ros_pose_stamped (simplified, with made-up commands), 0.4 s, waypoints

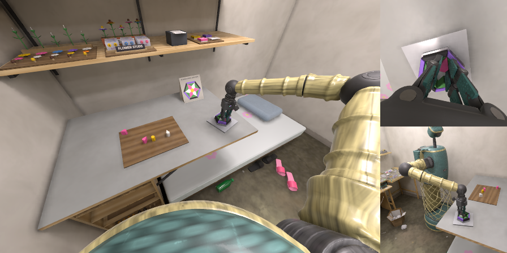R 774 -386 66, 1 1 -100, -2 100 1, 18. Base. Head -10 44. Camera 131 -16 654, 71 -13 -70, -18 -98 0
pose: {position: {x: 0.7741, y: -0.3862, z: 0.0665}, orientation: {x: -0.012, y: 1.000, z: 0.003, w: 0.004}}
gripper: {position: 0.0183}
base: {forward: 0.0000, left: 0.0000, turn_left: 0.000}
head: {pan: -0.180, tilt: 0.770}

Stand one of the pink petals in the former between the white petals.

pose: {position: {x: 0.7745, y: -0.3858, z: 0.0649}, orientation: {x: -0.012, y: 1.000, z: 0.008, w: 0.005}}
gripper: {position: 0.0333}
